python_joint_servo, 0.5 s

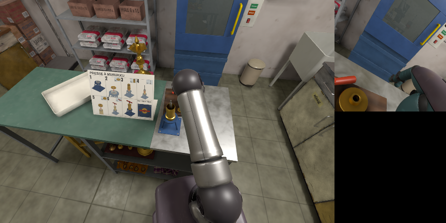R joints -7 68 -27 74 -17 -14 48, 771 -122 71, 31 -5 -95, 89 -33 31, 96, tips 15 -12 123, 23 101 126, 6 99 125, -10 41 66, -21 39 60. Torso joints 791. Base. Head -6 52. Camera 18 146 810, 61 -7 -79, -10 -99 0
arm.servo_j([-0.122, 1.189, -0.472, 1.299, -0.289, -0.243, 0.836])
arm.gripper.move(0.096)
arm.move_thumb(0.015, -0.012, 0.123)
arm.move_index(0.023, 0.101, 0.126)
arm.move_middle(0.006, 0.099, 0.125)
arm.move_ring(-0.010, 0.041, 0.066)
arm.move_little(-0.021, 0.039, 0.060)
torso.move(0.791)
base.move(0.000, 0.000, 0.000)
head.move(-0.105, 0.906)

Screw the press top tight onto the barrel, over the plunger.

arm.servo_j([-0.123, 1.191, -0.416, 1.193, -0.274, -0.007, 0.874])
arm.gripper.move(0.075)
arm.move_thumb(0.015, 0.005, 0.124)
arm.move_index(0.023, 0.092, 0.126)
arm.move_middle(0.006, 0.092, 0.126)
arm.move_ring(-0.010, 0.040, 0.065)
base.move(0.000, 0.000, -0.001)
